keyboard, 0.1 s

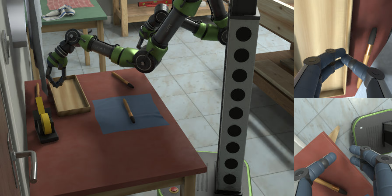R -5 800 2024, 0 100 0, 95 0 -30, 24, tips 0 -21 145, 12 20 147, -12 20 147. L -428 823 1736, -17 98 -5, -95 -17 -26, 0, tips 0 5 145, 12 -4 146, -12 -4 147. Base. Camera 1650, -1 46 89, 100 1 0

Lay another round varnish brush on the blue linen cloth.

L> a7 f2 w1 i1 l1 z8 thumb 0 7 0 index 0 -7 0 middle 0 -7 0
